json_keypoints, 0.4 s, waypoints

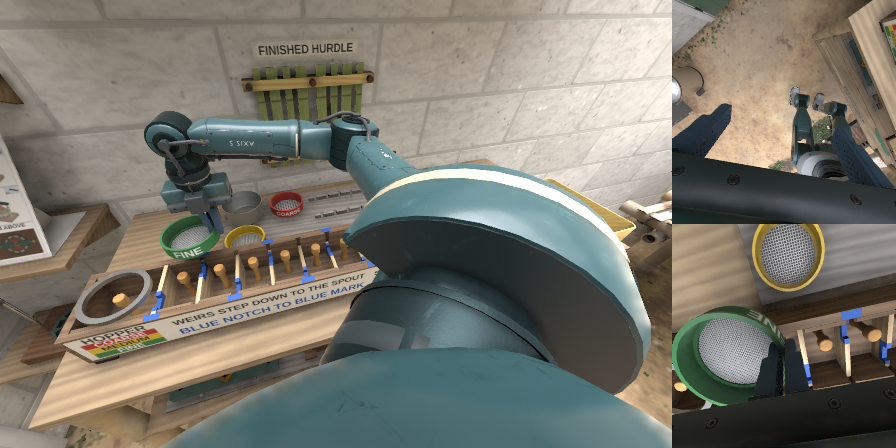R 500 -272 175, -1 -1 -100, -67 -74 1, 5. L 347 316 466, 0 0 -100, 0 -100 0, 110. Base. Head -59 42. Camera 73 -72 541, 38 -64 -67, -86 -51 0
{"right": {"points": [501.4, -270.7, 295.3, 508.6, -262.7, 175.2, 492.1, -280.9, 175.5]}, "left": {"points": [346.8, 315.2, 586.3, 347.4, 250.6, 466.1, 347.2, 380.6, 466.5]}, "base": [0.0, 0.0, 0.000], "head": [-1.031, 0.733]}

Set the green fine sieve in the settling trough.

{"right": {"points": [539.6, -152.3, 297.2, 545.6, -145.4, 177.1, 532.2, -160.2, 177.3]}, "left": {"points": [346.6, 315.4, 586.2, 347.2, 250.7, 466.0, 347.0, 380.7, 466.4]}}
